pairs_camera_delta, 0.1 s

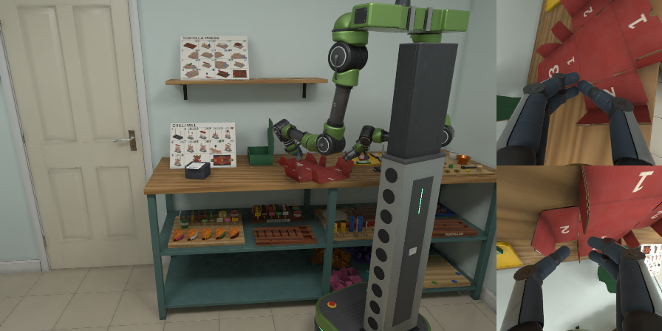R 586 -42 2002, -46 56 69, -82 2 -57, 26, tips 0 -22 145, 12 20 146, -12 21 147. L 296 -52 1947, 48 40 78, 15 84 -52, 0, tips 0 6 143, 12 -8 145, -12 -7 145. Base. Camera 1542, -1 -95 -30

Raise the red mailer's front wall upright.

R: position x=-11 y=+14 z=-16 rotation rx=+9.3 ry=+2.9 rz=+1.0 grip=-1 thumb thumb_x=+0 thumb_y=+0 thumb_z=+0 index index_x=+0 index_y=+0 index_z=+0 middle middle_x=+0 middle_y=+1 middle_z=+0 | L: position x=+6 y=+0 z=+4 rotation rx=-3.3 ry=-8.3 rz=-11.7 grip=+2 thumb thumb_x=+0 thumb_y=+5 thumb_z=+2 index index_x=+0 index_y=-1 index_z=+2 middle middle_x=+0 middle_y=-3 middle_z=+2 | base forward=+0 left=+0 turn_left=+0.0
